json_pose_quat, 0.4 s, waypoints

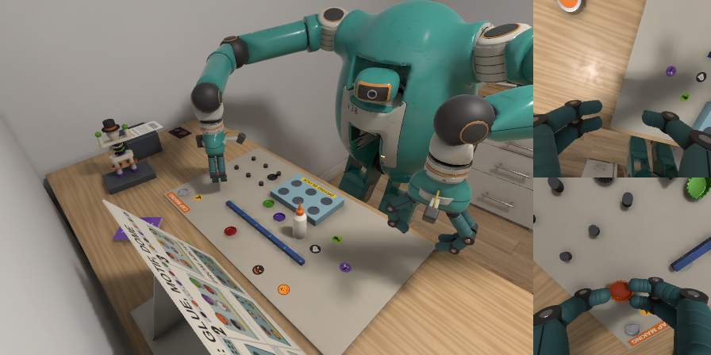R 526 -205 44, 0 0 -100, 58 82 0, 22, tips 0 -23 129, 12 16 130, -12 16 130. L 426 318 119, 0 0 -100, 23 -97 0, 48, tips 0 33 130, 12 -32 131, -12 -32 131. Base. Camera 880 443 557, -51 -63 -59, -75 66 -5
{"right": {"position": [0.526, -0.205, 0.044], "rotation": [0.003, -0.304, -0.953, -0.001], "gripper": 0.022, "thumb": [0.000, -0.023, 0.129], "index": [0.012, 0.016, 0.130], "middle": [-0.012, 0.016, 0.130]}, "left": {"position": [0.426, 0.318, 0.119], "rotation": [0.002, 0.993, 0.115, -0.001], "gripper": 0.048, "thumb": [0.000, 0.033, 0.130], "index": [0.012, -0.032, 0.131], "middle": [-0.012, -0.032, 0.131]}, "base": [0.000, 0.000, 0.000]}

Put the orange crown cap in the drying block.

{"right": {"position": [0.478, -0.070, 0.046], "rotation": [0.004, -0.149, -0.989, -0.002], "gripper": 0.007, "thumb": [0.000, -0.019, 0.128], "index": [0.012, 0.014, 0.129], "middle": [-0.012, 0.014, 0.129]}, "left": {"position": [0.426, 0.317, 0.118], "rotation": [0.001, 0.994, 0.114, 0.000], "thumb": [0.000, 0.033, 0.131], "index": [0.012, -0.032, 0.130], "middle": [-0.012, -0.032, 0.130]}}
